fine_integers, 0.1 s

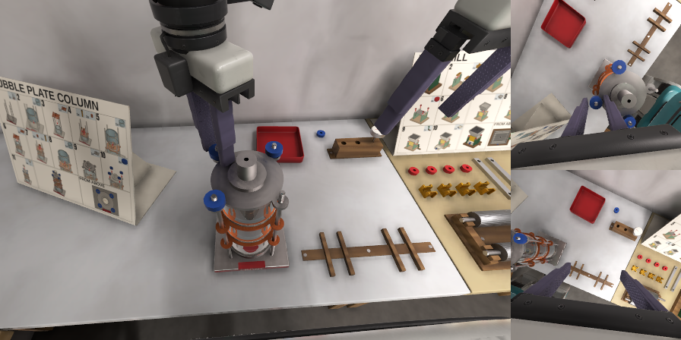R 403 -279 318, 13 4 -99, 26 -96 0, 120. L 397 39 270, 0 0 -100, -77 -63 0, 37. Base. Head -4 51. Camera 146 -5 523, 63 -4 -78, -7 -100 0
40339,-27943,31807,-30860,-4154,-2126,11962,39726,3860,26994,-28366,13432,-33,3717,0,0,0,-711,8902

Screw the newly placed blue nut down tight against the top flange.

40353,-27980,31792,-30860,-4151,-2127,11962,39716,3866,26997,-30772,6161,-15,3716,-1,-4,-3,-706,8899
